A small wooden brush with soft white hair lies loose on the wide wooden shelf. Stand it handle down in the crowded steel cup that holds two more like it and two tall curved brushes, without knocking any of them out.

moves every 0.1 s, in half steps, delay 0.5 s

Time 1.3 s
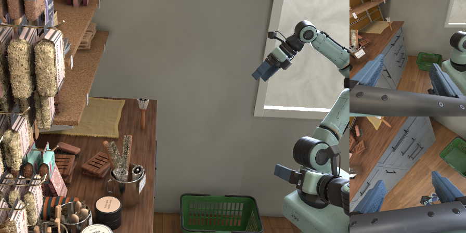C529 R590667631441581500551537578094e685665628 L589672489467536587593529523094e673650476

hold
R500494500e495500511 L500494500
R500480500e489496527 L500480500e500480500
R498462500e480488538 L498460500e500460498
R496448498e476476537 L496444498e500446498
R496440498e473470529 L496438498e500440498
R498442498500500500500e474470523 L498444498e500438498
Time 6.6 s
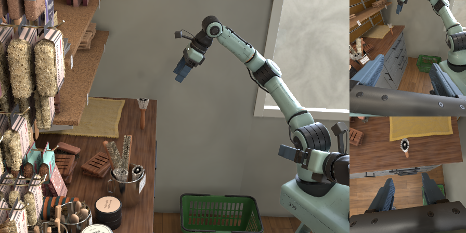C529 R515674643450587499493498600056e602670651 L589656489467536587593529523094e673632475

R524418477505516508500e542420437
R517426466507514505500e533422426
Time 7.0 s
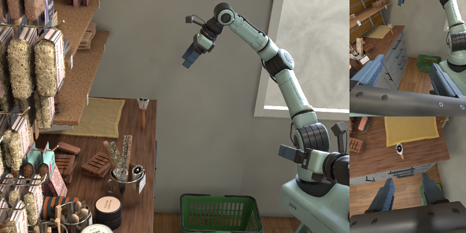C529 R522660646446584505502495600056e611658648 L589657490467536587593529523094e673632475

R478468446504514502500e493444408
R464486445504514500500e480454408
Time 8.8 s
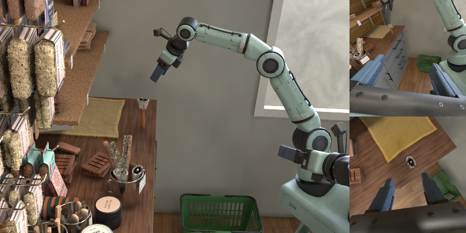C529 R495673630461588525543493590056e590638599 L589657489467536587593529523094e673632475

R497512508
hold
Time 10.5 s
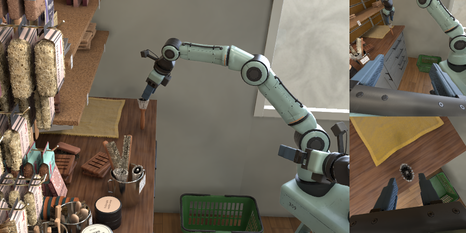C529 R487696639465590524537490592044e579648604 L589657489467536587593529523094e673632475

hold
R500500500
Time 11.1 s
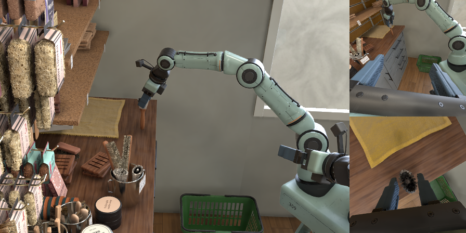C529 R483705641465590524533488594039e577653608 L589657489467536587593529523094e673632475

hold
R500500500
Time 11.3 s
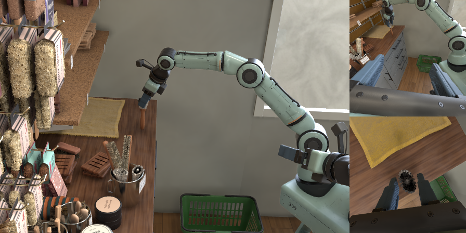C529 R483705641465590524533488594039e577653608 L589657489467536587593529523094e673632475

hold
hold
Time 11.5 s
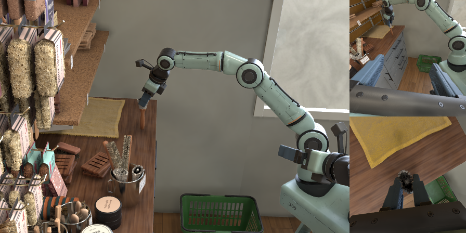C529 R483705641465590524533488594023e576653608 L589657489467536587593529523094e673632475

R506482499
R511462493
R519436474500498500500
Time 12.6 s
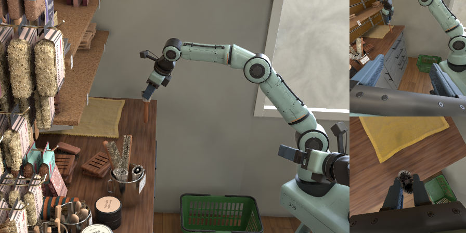C529 R487692633463590522531489595023e582646605 L589657489467536587593529523094e673632475

R515474374496486502500
R515476372496488504500
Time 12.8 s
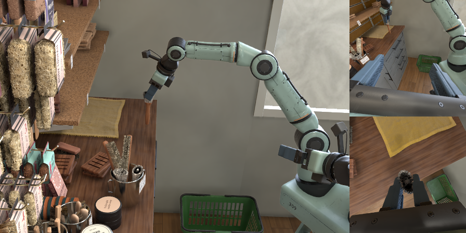C529 R489689622461590521528490596023e586642602 L589657489467536587593529523094e673632475

R517476372496488504500
R517474372496486504500
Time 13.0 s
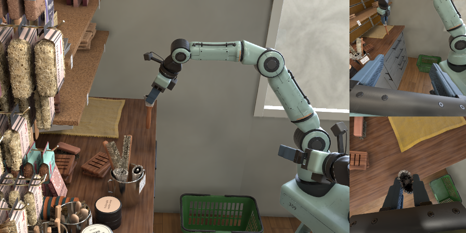C529 R491686610459589518523491597023e590639600 L589657489467536587593529523094e673632475

R517474374496486502500
R515474372496486504500
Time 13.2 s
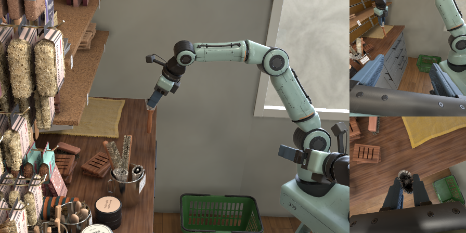C529 R492684599457589515519493598023e592637599 L589657489467536587593529523094e673632475

R515476374496488504500
R516476380496488504500
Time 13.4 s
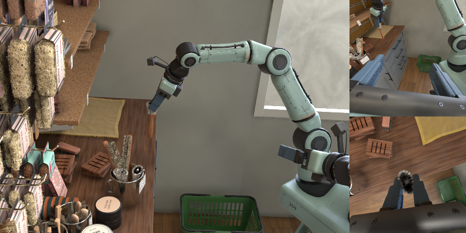C529 R494682587456589512515494599023e592636597 L589657489467536587593529523094e673632475

R515478392496488502500
R512484416496490502500
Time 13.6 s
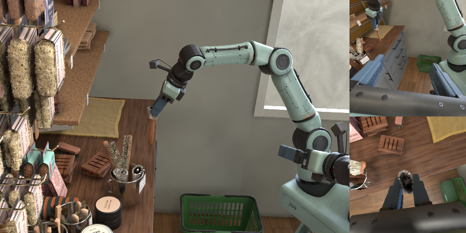C529 R495679575454588510511495599023e592636594 L589657489467536587593529523094e673632475

R506488441498494502500
R503494470
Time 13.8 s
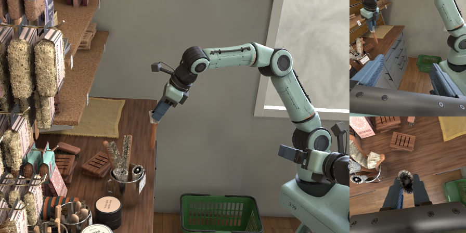C529 R497677563453588507507496600023e591636592 L589657489467536587593529523094e673632475

hold
hold
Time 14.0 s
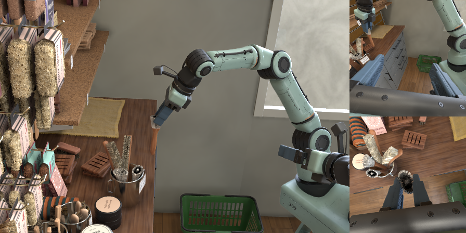C529 R498675552451587504503497600023e590637588 L589657489467536587593529523094e673632475

hold
hold
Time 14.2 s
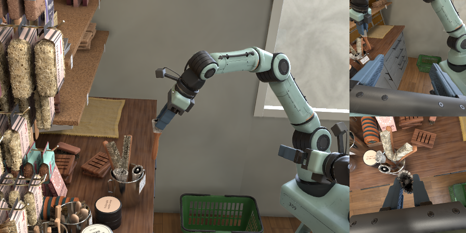C529 R499673543451587501500498600023e588638584 L589657489467536587593529523094e673632475

hold
R484502500
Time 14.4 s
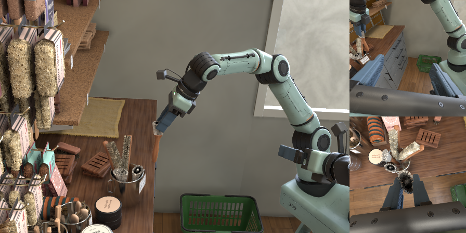C529 R500672539450587501499499600023e588638583 L589657489467536587593529523094e673632475

R466504499
R443510498
R433518497
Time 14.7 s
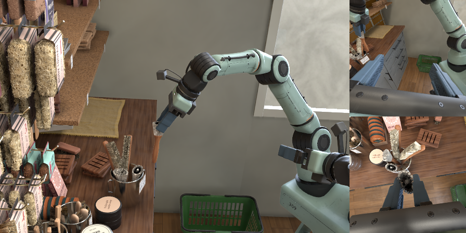C529 R500672539450587501499499600023e588638582 L589657489467536587593529523094e673632475

R441536496
R457552494
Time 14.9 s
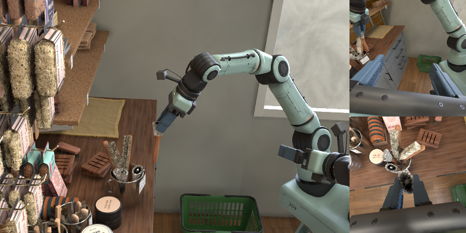C529 R500672539450587501499499600023e588638582 L589657489467536587593529523094e673632475

R473564495500498502500
R485570493
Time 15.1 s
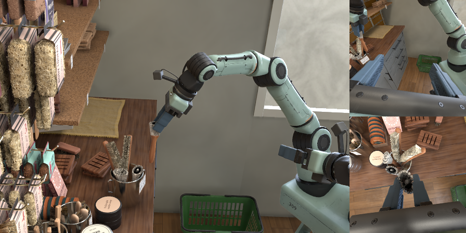C529 R496673539450587500499499600023e586640581 L589657489467536587593529523094e673632475

R489574493
R491574493
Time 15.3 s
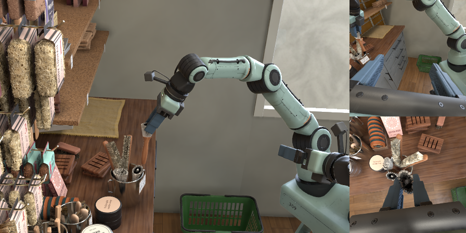C529 R490674539451587501499499600023e581644577 L589657489467536587593529523094e673632475

R491570495
R493562495
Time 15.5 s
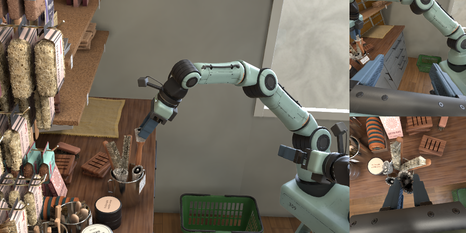C529 R486680538450587501499499600023e578647575 L589657489467536587593529523094e673632475

R494548497
R496536496
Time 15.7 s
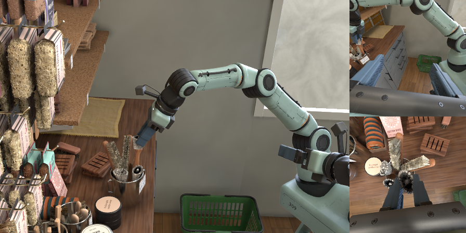C529 R485686538450587500498498600023e577648576 L589657489467536587593529523094e673632475

R498526498
R498522498
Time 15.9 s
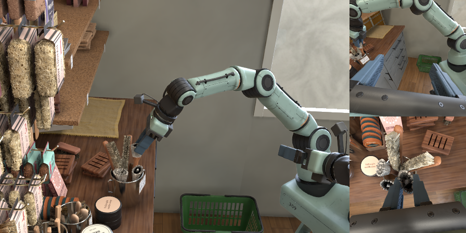C529 R484693537450587500498498600023e577648577 L589657489467536587593529523094e673632475

R498514498
hold
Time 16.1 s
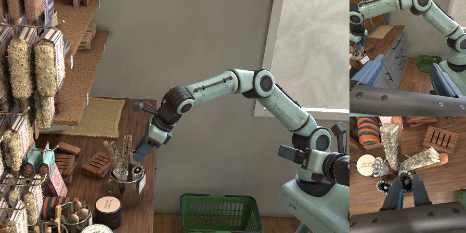C529 R483699537450586500498498600023e576649577 L589657489467536587593529523094e673632475

hold
hold
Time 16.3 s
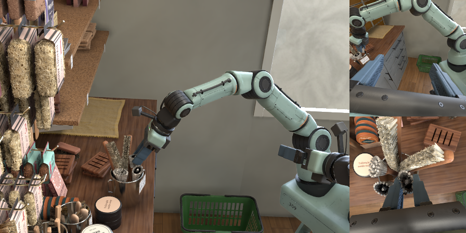C529 R483702536450587500498498600023e575650577 L589657489467536587593529523094e673632475

R502500500500500500510
R500500500500500500506
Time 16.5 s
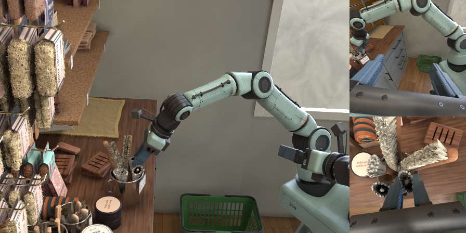C529 R483704536450587500498499600023e575650577 L589657489467536587593529523094e673632475

R500500500
hold
R500498500
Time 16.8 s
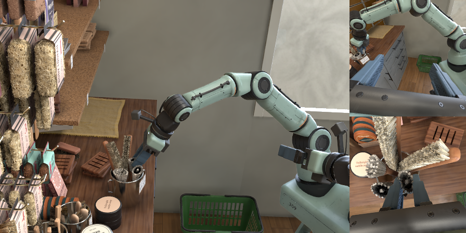C529 R483704536450587500498499600023e575650577 L589657489467536587593529523094e673632475

R502484502
R506468503500500500504
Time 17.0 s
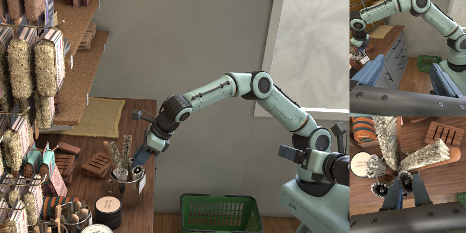C529 R483704536450587500498499600033e575650577 L589657489467536587593529523094e673632475

R512452503
R522442504500500500517
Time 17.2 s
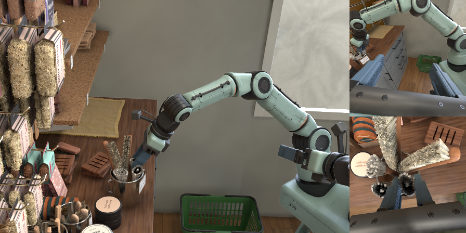C529 R483704536450587500498499600029e575650577 L589657489467536587593529523094e673632475

R544434501
R564430501500500500514
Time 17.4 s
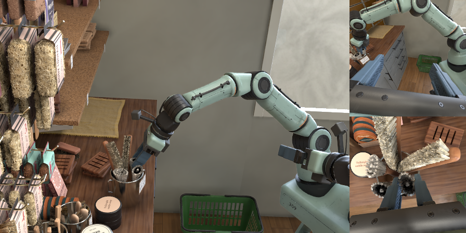C529 R483704536450587500498498600029e575650577 L589657489467536587593529523094e673632475

R572434501
R566442501500500500506
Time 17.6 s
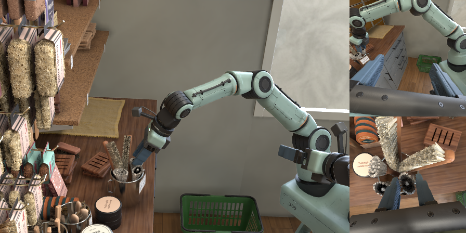C529 R483701537450587500498498600033e575650577 L589657489467536587593529523094e673632475

R550456501
R536470500
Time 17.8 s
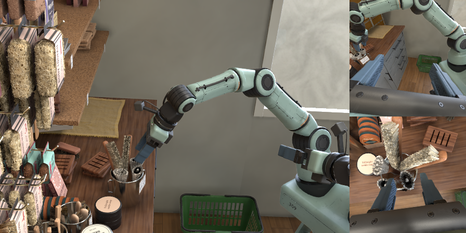C529 R485695537450586500498499600050e577648578 L589657489467536587593529523094e673632475

R520486500
R508494499
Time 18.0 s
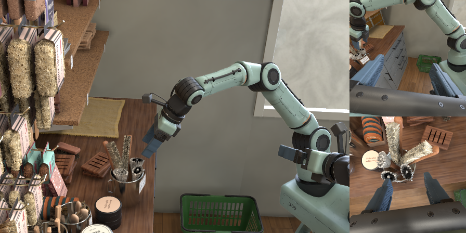C529 R492689537450586500498499600064e581644580 L589657489467536587593529523094e673632475

hold
hold
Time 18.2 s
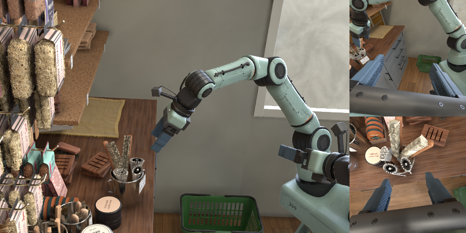C529 R498683537449586500498499600070e586640582 L589657489467536587593529523094e673632475

hold
hold
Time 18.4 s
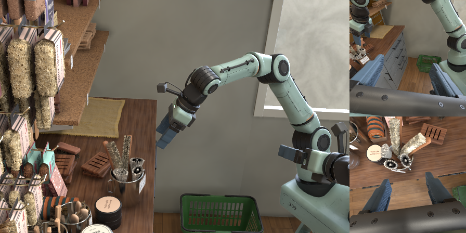C529 R501681537449586500498499600070e588638584 L589657489467536587593529523094e673632475

hold
hold
